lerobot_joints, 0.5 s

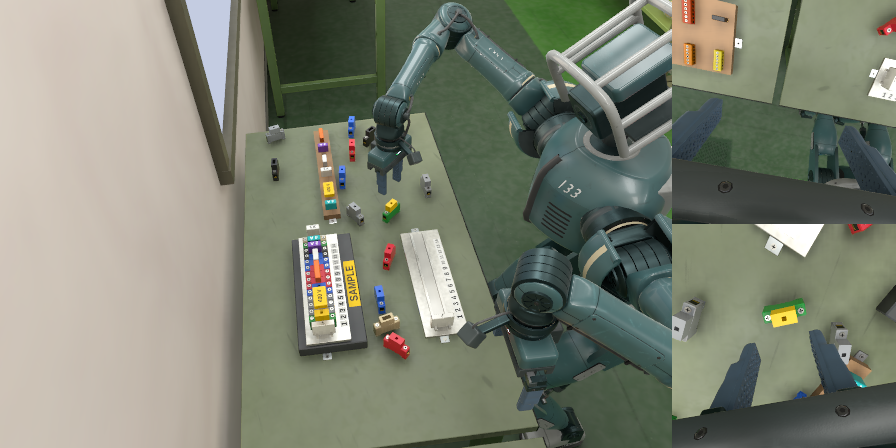R joints 129 42 -123 109 -65 78 -78, 425 -191 113, 0 0 -100, 72 69 0, 47. L joints 165 69 -132 100 -61 115 -152, 337 402 279, 0 -1 -100, -1 -100 1, 110. Torso joints 259. Base. Camera 582 781 1028, -1 -68 -73, -99 9 -7
{"right_j1.pos": 128.8, "right_j2.pos": 42.2, "right_j3.pos": -122.6, "right_j4.pos": 109.0, "right_j5.pos": -64.9, "right_j6.pos": 77.8, "right_j7.pos": -78.1, "right_grip.pos": 43, "left_j1.pos": 165.1, "left_j2.pos": 69.5, "left_j3.pos": -132.1, "left_j4.pos": 100.5, "left_j5.pos": -61.4, "left_j6.pos": 115.3, "left_j7.pos": -152.0, "left_grip.pos": 100, "t1.pos": 259.4, "forward.pos": 0.0, "left.pos": 0.0, "turn_left.pos": 0.0}

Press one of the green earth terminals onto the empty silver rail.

{"right_j1.pos": 125.7, "right_j2.pos": 42.3, "right_j3.pos": -124.4, "right_j4.pos": 110.6, "right_j5.pos": -68.4, "right_j6.pos": 74.0, "right_j7.pos": -76.2, "right_grip.pos": 43, "left_j1.pos": 165.0, "left_j2.pos": 69.5, "left_j3.pos": -132.0, "left_j4.pos": 100.6, "left_j5.pos": -61.4, "left_j6.pos": 115.2, "left_j7.pos": -151.9, "left_grip.pos": 100, "t1.pos": 260.1, "forward.pos": -0.1, "left.pos": 0.0, "turn_left.pos": 0.0}
